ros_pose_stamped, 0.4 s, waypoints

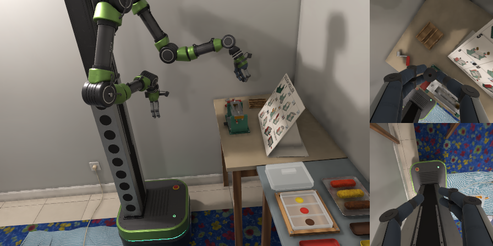R 149 -15 960, -1 -4 -100, 0 -100 4, 28, tips 0 -24 146, 12 22 147, -12 22 147. L 659 154 1043, 18 25 -95, 52 -84 -12, 17, tips 0 17 145, 12 -17 146, -12 -17 146. Base. Camera 405 -1362 1659, -7 86 -50, 99 1 -12
right_pose: {position: {x: 0.1489, y: -0.0147, z: 0.9597}, orientation: {x: 1.000, y: -0.003, z: -0.006, w: 0.018}}
right_gripper: {position: 0.0284}
right_thumb: {thumb_x: 0.0000, thumb_y: -0.0235, thumb_z: 0.1458}
right_index: {index_x: 0.0115, index_y: 0.0218, index_z: 0.1468}
right_middle: {middle_x: -0.0115, middle_y: 0.0223, middle_z: 0.1469}
left_pose: {position: {x: 0.6585, y: 0.1542, z: 1.0427}, orientation: {x: -0.952, y: -0.263, z: -0.119, w: 0.096}}
left_gripper: {position: 0.0169}
left_thumb: {thumb_x: 0.0000, thumb_y: 0.0166, thumb_z: 0.1452}
left_index: {index_x: 0.0115, index_y: -0.0174, index_z: 0.1462}
left_middle: {middle_x: -0.0115, middle_y: -0.0174, middle_z: 0.1460}
base: {forward: 0.0000, left: 0.0000, turn_left: 0.000}

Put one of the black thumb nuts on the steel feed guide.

right_pose: {position: {x: 0.1441, y: -0.0157, z: 0.9606}, orientation: {x: 1.000, y: -0.002, z: -0.004, w: 0.019}}
right_gripper: {position: 0.0287}
right_thumb: {thumb_x: 0.0000, thumb_y: -0.0233, thumb_z: 0.1458}
right_index: {index_x: 0.0115, index_y: 0.0219, index_z: 0.1468}
right_middle: {middle_x: -0.0115, middle_y: 0.0224, middle_z: 0.1468}
left_pose: {position: {x: 0.6527, y: 0.1539, z: 1.0460}, orientation: {x: -0.952, y: -0.263, z: -0.121, w: 0.096}}
left_gripper: {position: 0.0016}
left_thumb: {thumb_x: 0.0000, thumb_y: 0.0081, thumb_z: 0.1421}
left_index: {index_x: 0.0115, index_y: -0.0086, index_z: 0.1433}
left_middle: {middle_x: -0.0115, middle_y: -0.0097, middle_z: 0.1432}
base: {forward: -0.0006, left: -0.0006, turn_left: 0.000}
